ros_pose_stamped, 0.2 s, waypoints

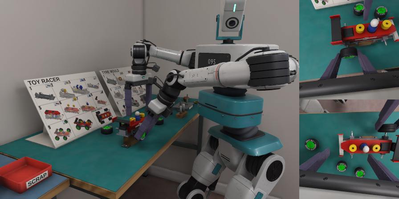R 420 -150 118, 0 0 -100, 87 50 0, 128. L 466 8 70, 34 -41 -85, -78 -63 0, 56. Base. Camera 765 764 392, -39 -89 -22, -92 40 1
right_pose: {position: {x: 0.4200, y: -0.1503, z: 0.1177}, orientation: {x: 0.499, y: 0.866, z: 0.000, w: 0.002}}
right_gripper: {position: 0.1280}
left_pose: {position: {x: 0.4656, y: 0.0080, z: 0.0697}, orientation: {x: 0.866, y: -0.416, z: 0.251, w: 0.118}}
left_gripper: {position: 0.0556}
base: {forward: 0.0000, left: 0.0000, turn_left: 0.000}

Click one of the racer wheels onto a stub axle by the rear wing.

right_pose: {position: {x: 0.4201, y: -0.1504, z: 0.1176}, orientation: {x: 0.499, y: 0.866, z: 0.000, w: 0.002}}
left_pose: {position: {x: 0.4681, y: 0.0037, z: 0.0696}, orientation: {x: 0.866, y: -0.416, z: 0.251, w: 0.118}}
left_gripper: {position: 0.0460}
